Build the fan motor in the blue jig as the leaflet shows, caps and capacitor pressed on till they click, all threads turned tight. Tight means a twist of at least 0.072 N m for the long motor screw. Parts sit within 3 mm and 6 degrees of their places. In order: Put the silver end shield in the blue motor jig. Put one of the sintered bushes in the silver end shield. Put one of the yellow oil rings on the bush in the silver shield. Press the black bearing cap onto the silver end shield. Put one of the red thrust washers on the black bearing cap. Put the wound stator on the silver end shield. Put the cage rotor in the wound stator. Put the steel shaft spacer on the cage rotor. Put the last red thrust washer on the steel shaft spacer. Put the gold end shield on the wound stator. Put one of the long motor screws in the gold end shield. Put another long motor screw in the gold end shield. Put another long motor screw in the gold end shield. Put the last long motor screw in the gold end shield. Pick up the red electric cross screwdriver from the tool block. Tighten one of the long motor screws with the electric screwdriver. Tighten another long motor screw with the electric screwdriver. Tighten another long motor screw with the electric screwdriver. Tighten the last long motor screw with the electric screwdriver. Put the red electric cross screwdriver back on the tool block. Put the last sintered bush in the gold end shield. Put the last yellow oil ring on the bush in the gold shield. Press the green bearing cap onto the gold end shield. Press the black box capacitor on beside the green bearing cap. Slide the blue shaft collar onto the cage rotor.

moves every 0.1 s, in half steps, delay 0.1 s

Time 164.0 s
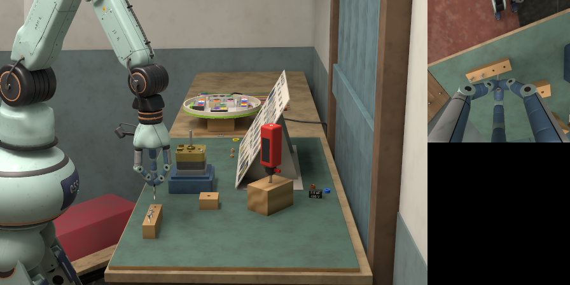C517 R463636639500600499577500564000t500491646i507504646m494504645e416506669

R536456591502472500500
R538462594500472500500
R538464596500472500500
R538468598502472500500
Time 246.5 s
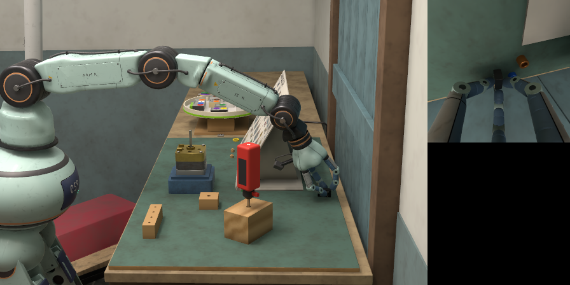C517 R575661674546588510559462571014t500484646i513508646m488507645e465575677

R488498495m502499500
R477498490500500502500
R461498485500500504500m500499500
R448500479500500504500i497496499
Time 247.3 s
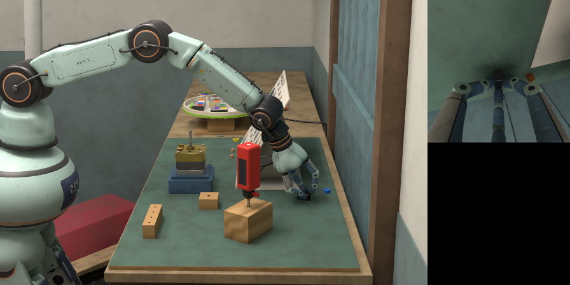C517 R557661667542590510560463571013t500484646i512508647m488507645e460555673

R442502477502500504500
R440502477501500506500m501499500
R440502477t500504498i496496497
R442502477500498504500m500497499
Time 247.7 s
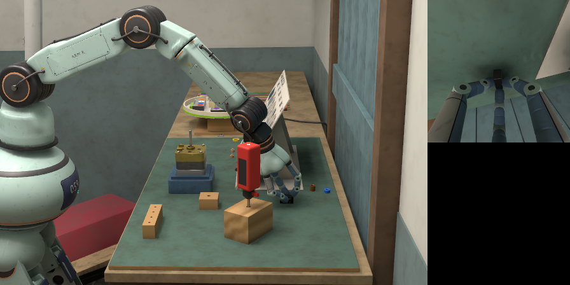C517 R544661662540591511561464571014t500484646i513507647m489508645e455546670

R442502475501498506500t500505498
R442502477501500506500
R442504477
R450504480500500504500
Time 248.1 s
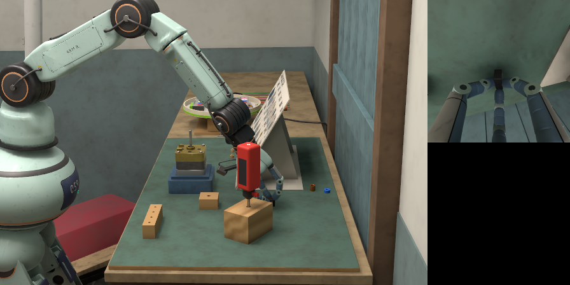C517 R532661657538592512562465571014t500484646i512507646m489508645e451540667

R461504485
R473504490502500504500
R481506492
R486506495m500496500
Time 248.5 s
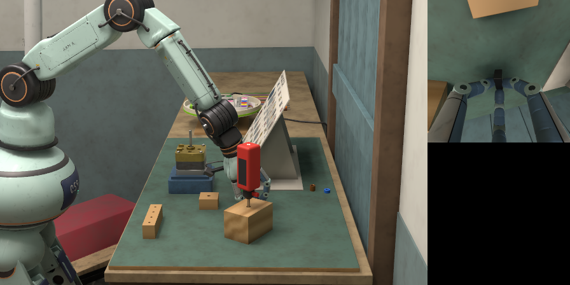C517 R525661654537592512562466571014t500484646i513508646m488508645e449537665

hold
hold
hold
hold
hold
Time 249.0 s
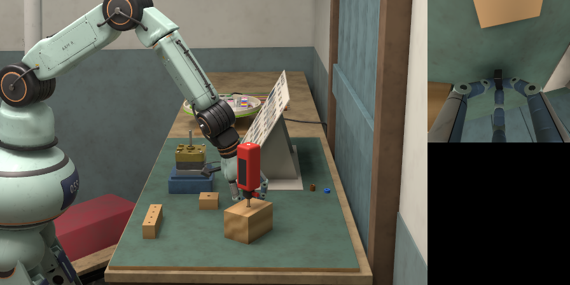C517 R524661654537592512562466571014t500484646i513508646m488508645e448536665

R500504500
R500500500
hold
hold
R502502502
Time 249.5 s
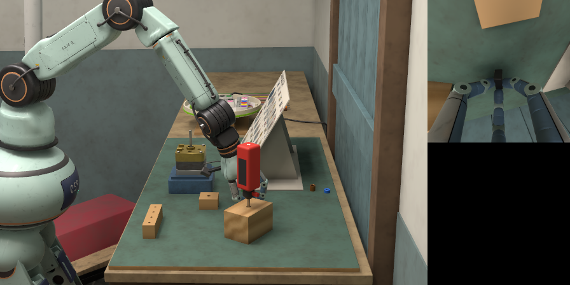C517 R524661654536592512562466571013t500484646i512508646m488507645e448536665

Ri497495498m500498501
Rt500504498i497496498m500499500
Rt500501499i499499499
Rt500499500i501501500m499501500
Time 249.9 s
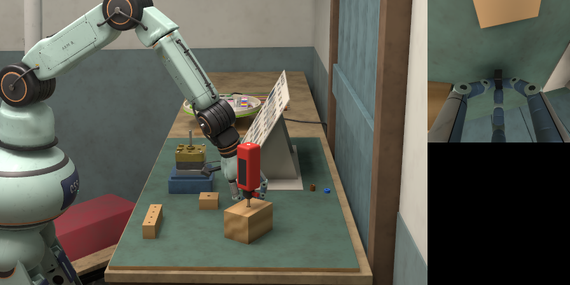C517 R524661654536592512562466571013t500484646i513508646m488507645e448536665

Rt500497500i503502500m497502500
R500500500t500495500i504502500m495503500
R498492498
R496482498i503501500
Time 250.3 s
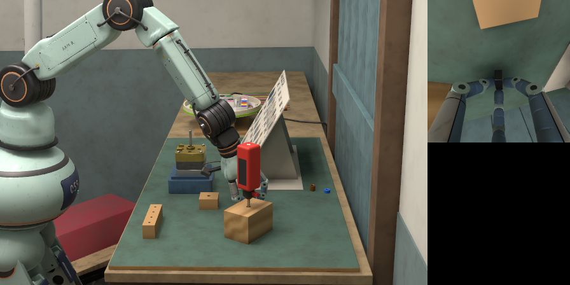C517 R524661654536592512562466571021t500481646i515510646m485509645e448536665

R492472497i502501500m498501501
R488466497t500499500i502501500m498501501
R490472497
R494484498
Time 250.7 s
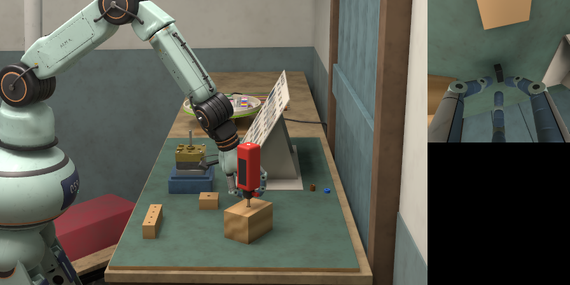C517 R522654653536592512562466571026t500479646i518511646m482510646e445531665

hold
R500498500
hold
hold
hold
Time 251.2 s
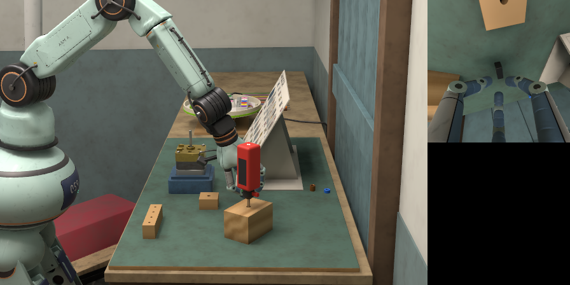C517 R521653653536592512562466571027t500478646i519511646m482510646e444530665

R511502509498492498500t500509501i492495501m507496501
R525502518498484496500t500503499i497498499m503498499
R540504527501476494500t500503500i497498500m502499500
R549504534499470492500t500501500i499499500m501500500
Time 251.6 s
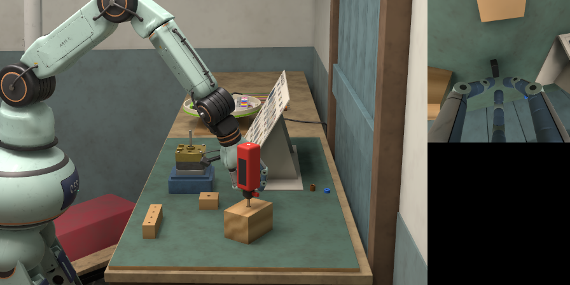C517 R526653656537592516553465577018t500483646i514509646m486508646e446533666

R553504537499466490500t500505499i495497498m505497499
R553504539499466488500t500504500i497498500m503498500
R553504537499466486500t500501500i499499500m500499500
R553504537499466486500t500503499i497498499m503498499
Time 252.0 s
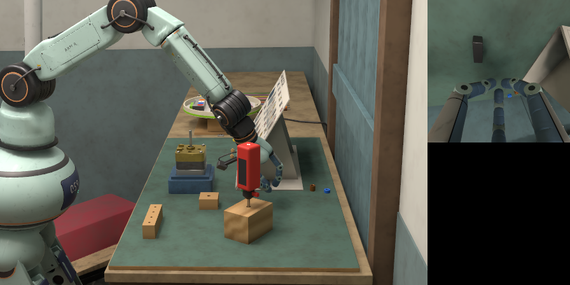C517 R538654665539589524529463588011t500486646i512507646m488507646e451540668

R555504539499468486500t500501501i499499501m501499501
R555504539497468486500t500502499i497498499m503499499
R553504537497468484500t500503499i496498498m504498498
R553504537498468482500t500500501i501500500m500500501
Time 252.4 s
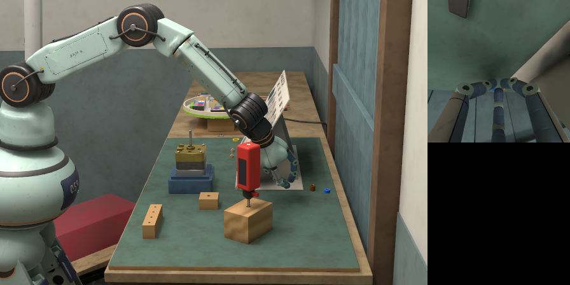C517 R550655674541585533502463593006t500489645i509505645m490506645e456549669

R553506537498470482500t500499501i502501501
R553506537498470482500m498501502
R551504536498472482500
R547504534497474484500
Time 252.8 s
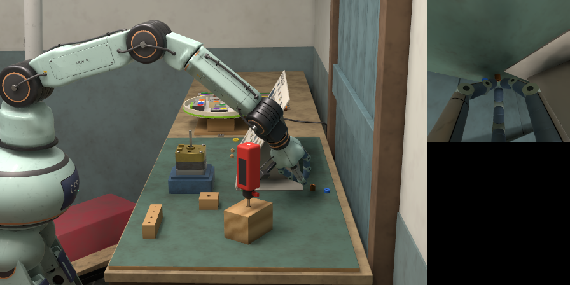C517 R561656682543580541477466591009t500488646i511506646m489506647e461560671

R534504525499480486500
R521502514501488490500
R510500505
R504500502
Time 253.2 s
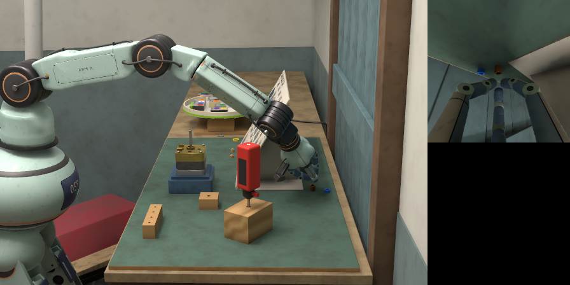C517 R567656686544577545465468588009t500488646i511506646m489506647e463568672

R500500500500500500500
hold
hold
R509506511
R518514520500498500500
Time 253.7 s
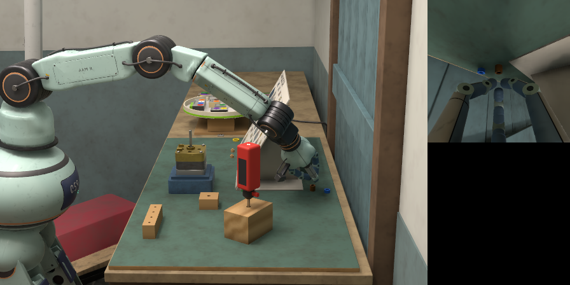C517 R567657686544577545465468588009t500488646i511506646m489506647e463569672

R518526522
R513530513
R502524502
R493516491
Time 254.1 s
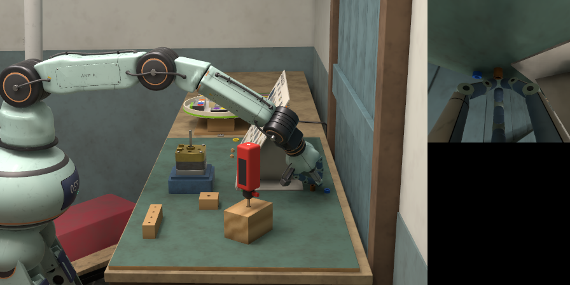C517 R570662689544577546464468588009t500488646i511506646m489506647e465576673

R485506483496500502500
R478502476493500507500
R472498472489500511500
R469500467485500515500
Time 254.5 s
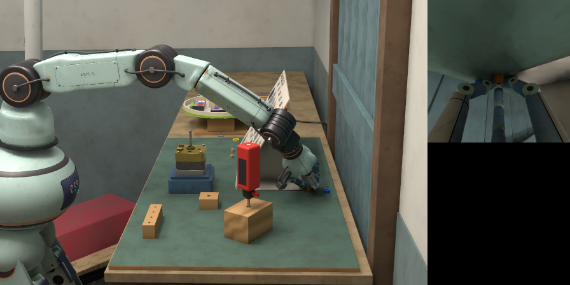C517 R565663684540581542466471589009t500488646i511506646m489506647e464572672

R469498467485500515500
R467500467485500515500
R467500465485500515500
R467500467485500515500
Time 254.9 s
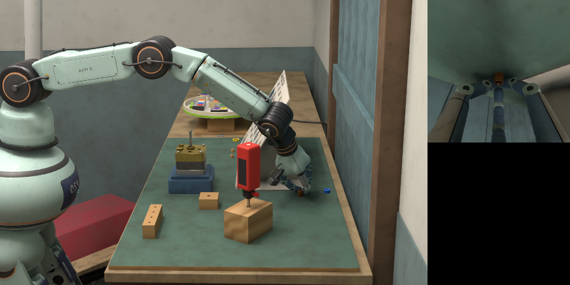C517 R558663677531589532468478592009t500488646i511506646m489506647e463567671

R469500467485500515500
R469500467485500517500
R469500467485500517500
R469498467485500515500
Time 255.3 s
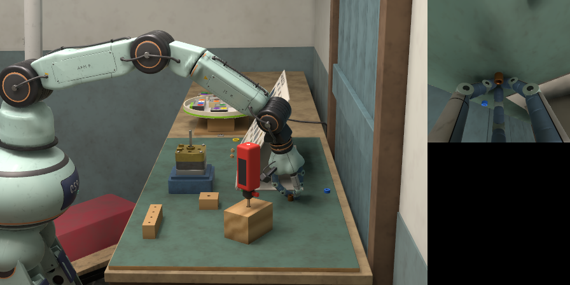C517 R551663669521595522470485594009t500488646i511506646m489506647e462564671

R469500467485500515500
R472500472487500513500
R478500478491500509500
R485500485
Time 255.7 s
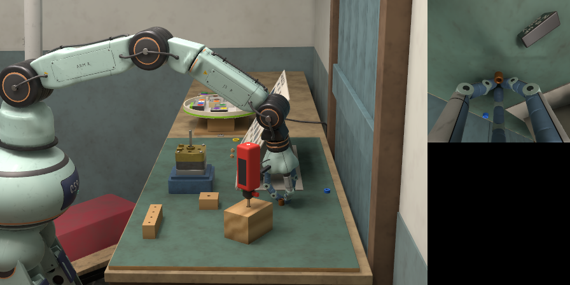C517 R545663663512598513471491595009t500488646i511506646m489506647e461561670

R491492491498500502500
R496480498
R500476500
R500480502
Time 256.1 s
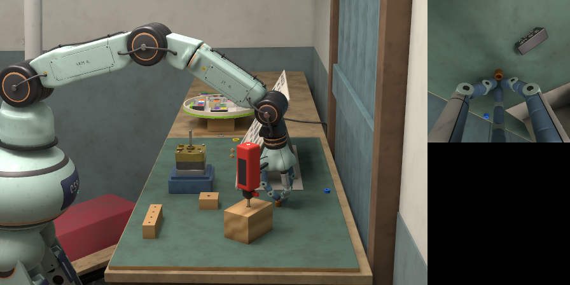C517 R543660662512599512471492595009t500488646i511506646m489506647e460559670

R502488502
hold
hold
R500500500
R498498500500502500500t500494500i505503500m495503500
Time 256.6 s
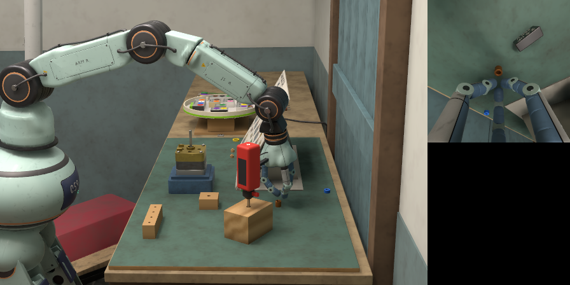C517 R544659662512599512471492595009t500488646i511506646m489506647e460558670

R496494496496508504500t500489500i509505500m491506500
R493488491493514509500m491505500
R491484489491520513500
R489482489487524515500
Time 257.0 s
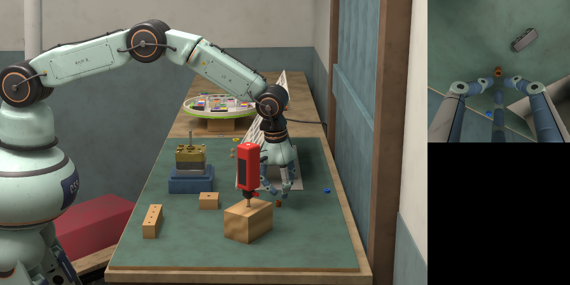C517 R542657661508599508479494598027t500478647i518510646m482511647e460557671

R489486491489520513500
R493490493491514509500
R496494496
hold
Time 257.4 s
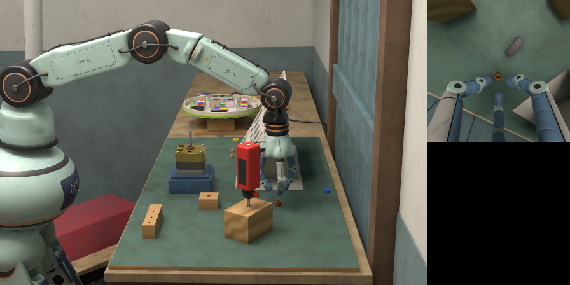C517 R540654659500600500492500600030t500477647i520511646m480511647e461558673

R500500500500500500500
hold
hold
hold
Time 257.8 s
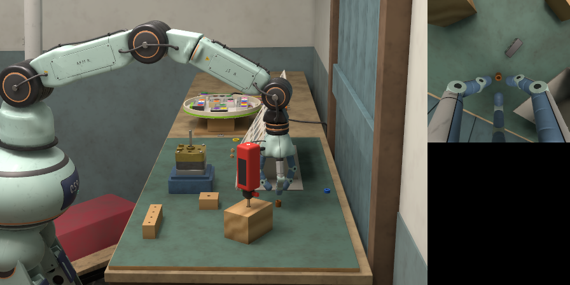C517 R540654658500600500492500600030t500477647i520511646m480511647e461558673

R500510500
R502522500
R502532500
R500538502
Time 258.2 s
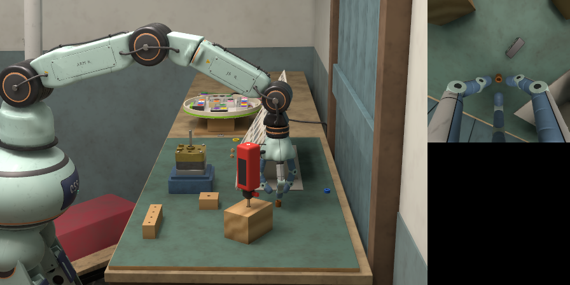C517 R540658658500600500492500600030t500477647i520511646m480511647e462561673

R500532502
R500520500
hold
R500502500
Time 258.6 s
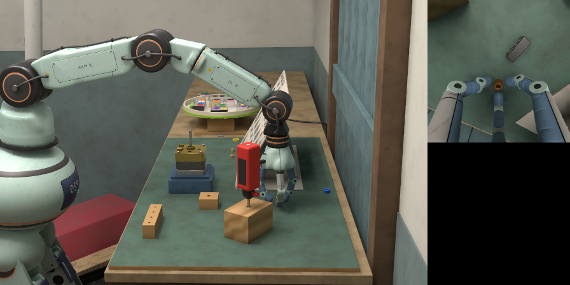C517 R540663659500600500492500600030t500477647i520511646m480511647e462564673

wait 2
Rt500505500i496498500m505497500
hold
Rt500505500m505497500
Rt500505500i496498500m505497499
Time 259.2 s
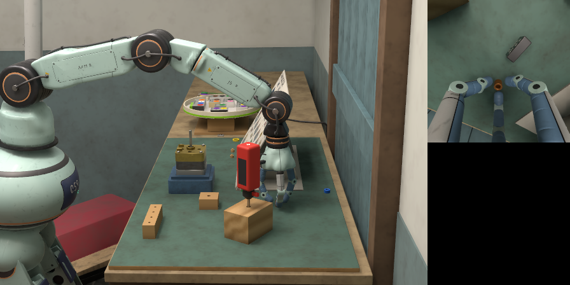C517 R540663659500600500492500600022t500481647i517510646m484509647e462564673

Rt500505500i496498500m505497499
Rt500505500m505497500
Rt500505500i496498500m504498500
Rt500501500i499500500m501500500
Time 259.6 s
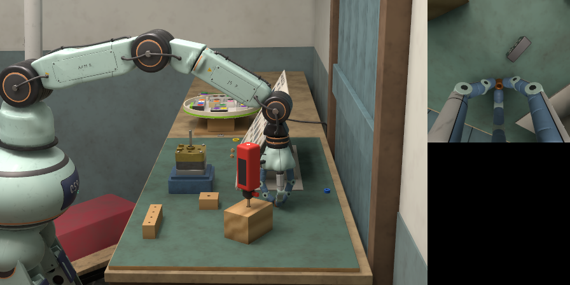C517 R540663659500600500492500600013t500486647i514508647m488507647e462564673

Rt500503498i495497498m504498497
Rt500506496i491495495m508495494
Rt500509495i489493493m511493493
Rt500508496
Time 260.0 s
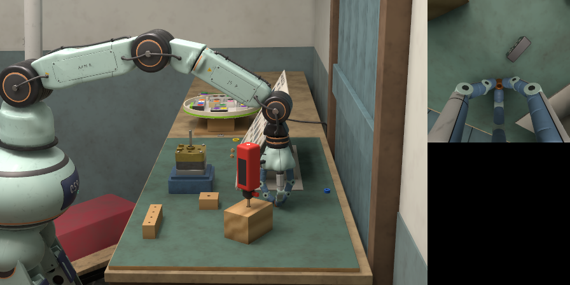C517 R540663659500600500492500600011t500487646i513507646m489506646e462564673

R498492500m510494495
R494480503i491495495
R481464514500498500500
R459448529500496502500t500505498i494496497m507496497
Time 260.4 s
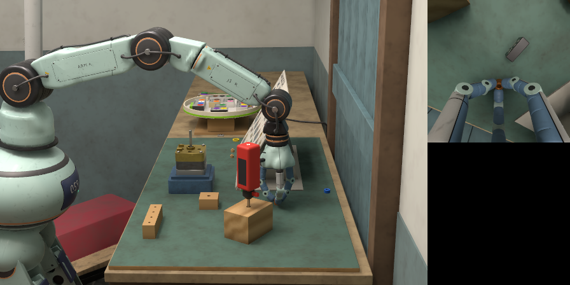C517 R539660659500600500492500600010t500487646i512507646m489506646e461558673

R442438541500494502500
R432438546502494500500t500506497i493496496m508496495
R428440548502494500500t500507497i491495496m509495495
R430442548500494502500t500508496i490495495m510494494
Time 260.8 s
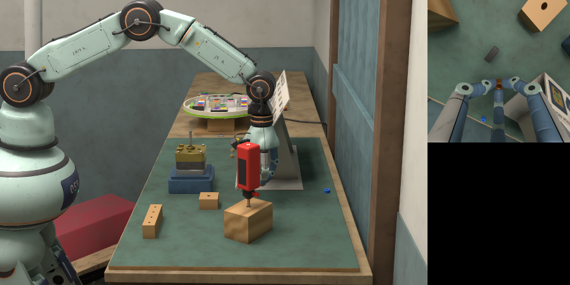C517 R527647668501600500488500599011t500487646i513507646m489506646e451536679

R430442550500494502500
R427444552500494502500
R427444552500494502500i490494495
R427446552502494502500
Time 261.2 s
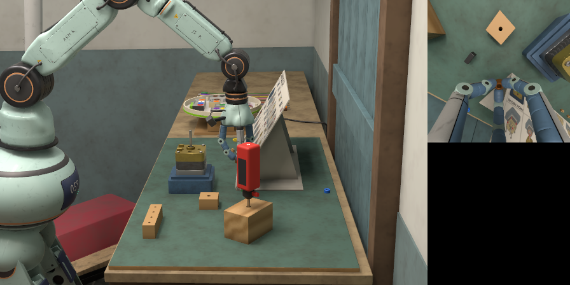C517 R511635679501600500483501599010t500487646i512507646m489506646e438519685

R427448552502494502500
R427450552500494502500
R428452550500494502500
R432458546502494502500
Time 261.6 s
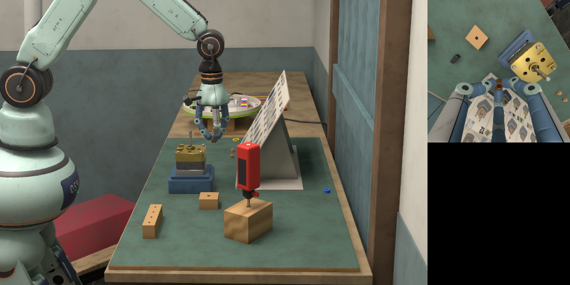C517 R495623690501600500479501598010t500487646i512507646m489506646e423507690

R442468541502496502500
R455480532500496502500
R470494522
R485508513
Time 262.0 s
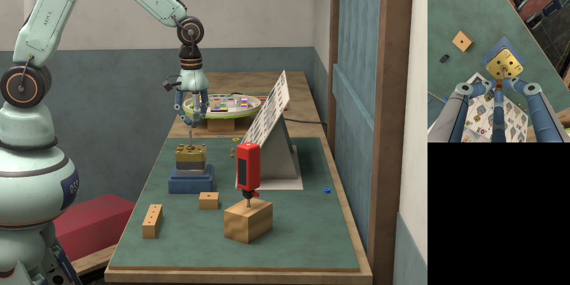C517 R483617698500600500476500597010t500487646i512507646m489506646e413502692

R496512504
hold
hold
hold
